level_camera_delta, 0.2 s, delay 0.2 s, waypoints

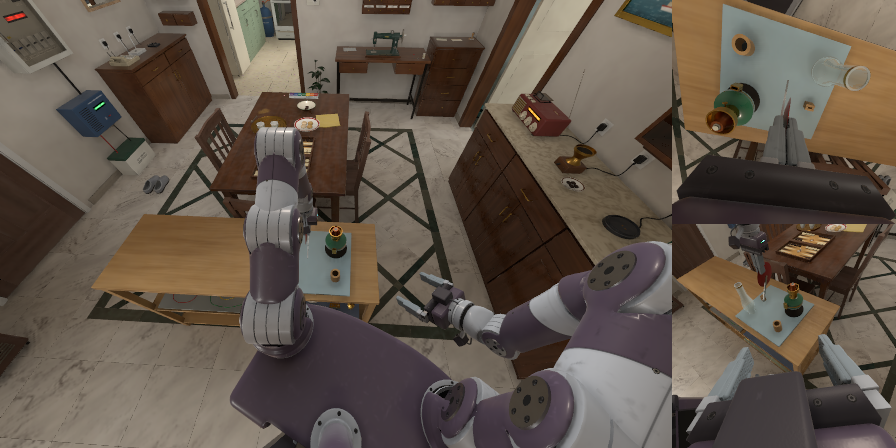R 219 620 227, -53 56 63, 75 -3 66, 94. L -120 748 515, -3 100 0, -100 -3 -1, 6. Base. Camera 1007, 0 81 59, 100 0 0

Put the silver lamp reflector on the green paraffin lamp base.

R500500500500500500500 L520490495498552484494 B501500500
